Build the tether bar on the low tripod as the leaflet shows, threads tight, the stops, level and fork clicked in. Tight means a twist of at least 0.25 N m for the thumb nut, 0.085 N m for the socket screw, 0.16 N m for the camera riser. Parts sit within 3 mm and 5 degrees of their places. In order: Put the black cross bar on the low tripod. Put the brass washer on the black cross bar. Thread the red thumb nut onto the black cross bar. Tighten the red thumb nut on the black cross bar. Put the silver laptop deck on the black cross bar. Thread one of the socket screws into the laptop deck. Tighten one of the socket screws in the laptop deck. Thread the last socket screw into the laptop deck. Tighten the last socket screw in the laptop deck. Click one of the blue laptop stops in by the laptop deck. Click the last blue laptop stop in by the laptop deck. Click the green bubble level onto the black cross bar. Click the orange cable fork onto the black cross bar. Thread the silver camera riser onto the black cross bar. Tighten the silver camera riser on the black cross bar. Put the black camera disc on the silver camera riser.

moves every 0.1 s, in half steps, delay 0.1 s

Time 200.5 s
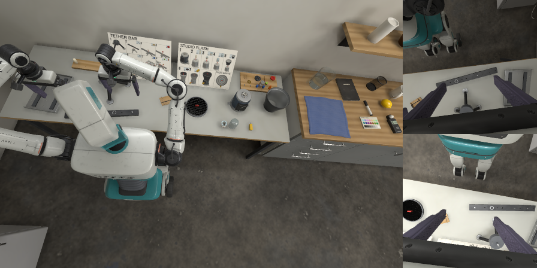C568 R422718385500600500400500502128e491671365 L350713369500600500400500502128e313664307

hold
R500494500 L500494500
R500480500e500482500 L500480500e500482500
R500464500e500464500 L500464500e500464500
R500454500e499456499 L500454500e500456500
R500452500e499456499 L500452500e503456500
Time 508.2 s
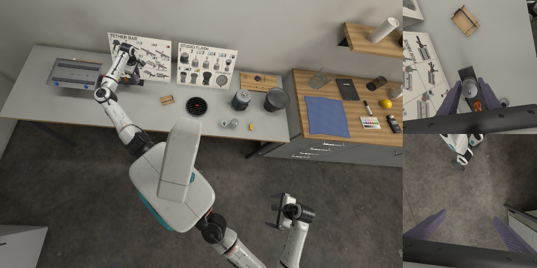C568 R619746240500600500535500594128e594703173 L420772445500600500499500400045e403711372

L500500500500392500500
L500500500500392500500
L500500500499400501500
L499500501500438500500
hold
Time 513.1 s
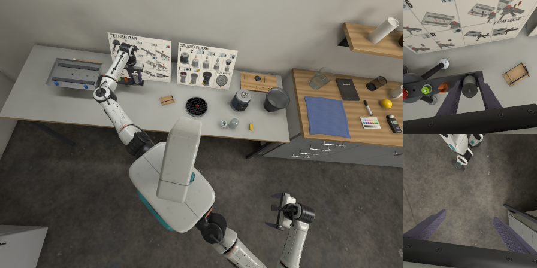C568 R619746240500600500535500594128e593702173 L420772445500600500600500493045e403709372

hold
L500500500500492500500
L500500500500458500500
L500500500500422500500
L500500500499406501500
L500500500499402501500
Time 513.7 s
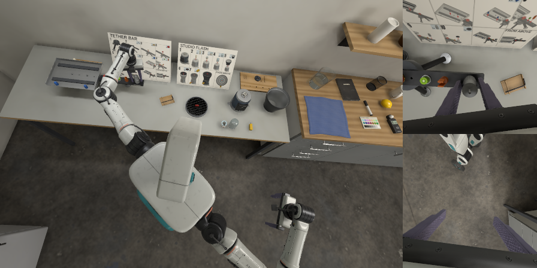C568 R619746240500600500535500594128e593702173 L420772445500600500594500533045e404710372

L501500499500402500500
L500500500500402500500
L500500500500402500500
L500500500500402500500
L500500500501402501500
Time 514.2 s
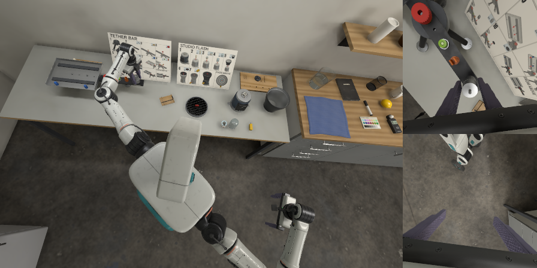C568 R619746240500600500535500594128e593702173 L420772445500600499538500593045e404710372

L500500500499404501500
L500500500499404501500
L500500500500402500500
L499500499501402501500
L499500499500410500500
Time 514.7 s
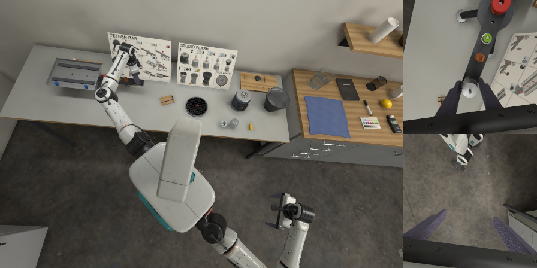C568 R619746240500600500535500594128e594702173 L420772445500600500440500580045e403710372

L500500500500444500500
hold
L501500499500498500500
L501500499499500499460
L500500500500500500460
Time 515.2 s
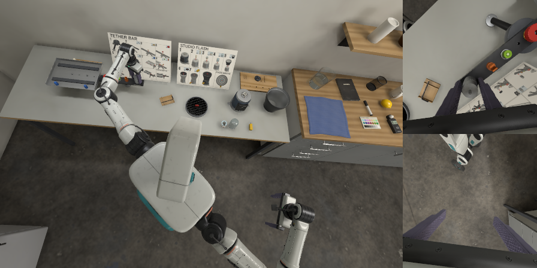C568 R619746240500600500535500594128e593702173 L420772445500600500417500555045e404710372

L500500500500500500460
hold
L501500499500500500466
hold
L501500499499508499500
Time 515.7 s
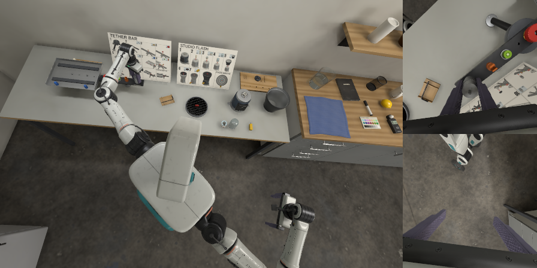C568 R619746240500600500535500594128e593702173 L419772445500600500416500555034e403710372

L501500499500540500500
L501500499500576500500
L501500499499592499500
L501500499499594499500
L501500499499596499500
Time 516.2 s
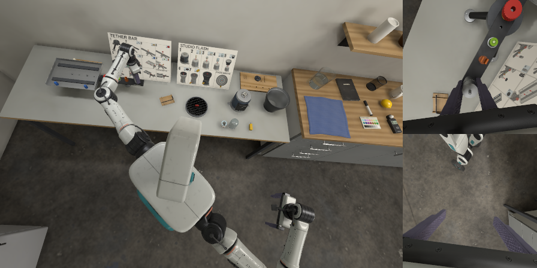C568 R619746240500600500535500594128e593702173 L419772445500600500451500587034e403710372

L501500499499596499500
L501500499499594499500
L501500499499594499500
L503500497499594499500
L503500497499594499500
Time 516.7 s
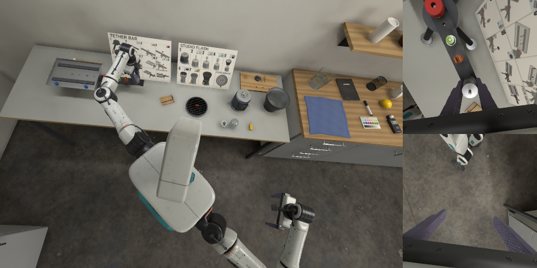C568 R619746240500600500535500594128e593702173 L419772445500600500539500592034e403710372

L503500497499594499500
L502500496499594499500
L502500496497594500500
L502500496497588500500
L500500497497556500500
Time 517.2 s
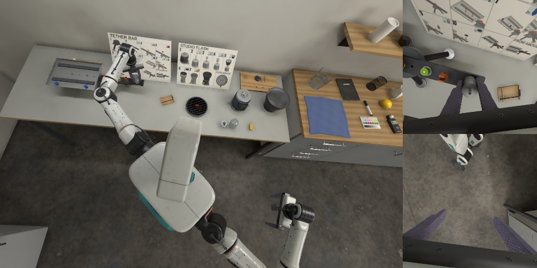C568 R619746240500600500535500594128e593702173 L420772445500600500598500520035e404710372

L500500500500524500500
hold
hold
L500500500500502500510
hold
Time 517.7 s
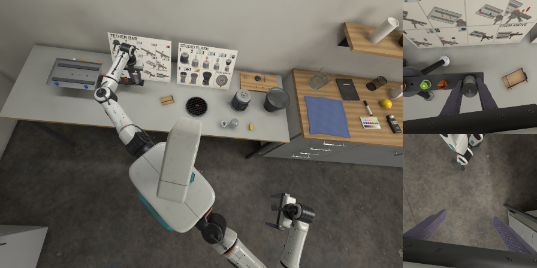C568 R619746240500600500535500594128e593702173 L420772445500600499600500505035e404710372

hold
hold
L500500500
hold
hold
L500476500
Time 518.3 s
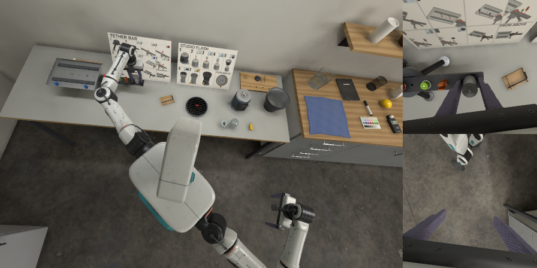C568 R619746240500600500535500594128e593702173 L420772445500600499600500504045e404710372

L500448500500498500500
L503432497500484500500
L506430495500466500504
L509448492499448501500
L512468492499436501507
